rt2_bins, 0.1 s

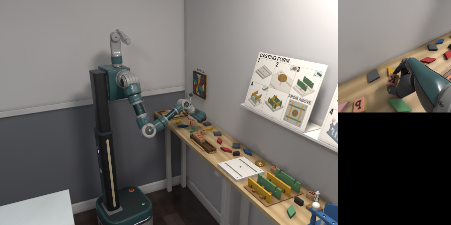R 546 -301 91, 46 43 -78, 57 -81 -12, 22, tips 15 20 124, 15 70 126, 7 44 69, -10 40 61, -21 40 54. Base. Camera -670 -1804 882, 50 79 -36, 84 -54 -2

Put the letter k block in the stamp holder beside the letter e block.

0 117 110 130 129 131 146 237 128 128 128 128 128 128 128 128 127 128 128 127 128 128 127 128 128 128
